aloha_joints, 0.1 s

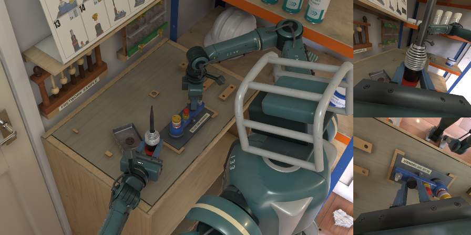R joints 107 54 -111 109 -82 80 -164, 435 -243 982, -1 0 -100, -59 81 1, 25. L joints 81 66 -100 133 44 6 31, 386 44 1088, 32 -94 -9, -95 -32 0, 35. Torso joints 417. Base. Camera -99 639 2101, 37 -54 -76, -80 -60 4
[1.418, 1.157, -1.740, 2.313, 0.764, 0.108, 0.540, 0.31, 1.862, 0.935, -1.943, 1.902, -1.439, 1.392, -2.855, 0.23, 0.417, 0.000, 0.000, 0.000]

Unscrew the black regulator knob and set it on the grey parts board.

[1.416, 1.159, -1.736, 2.315, 0.765, 0.108, 0.539, 0.23, 1.872, 0.937, -1.936, 1.904, -1.429, 1.406, -2.853, 0.16, 0.418, 0.000, 0.000, 0.000]
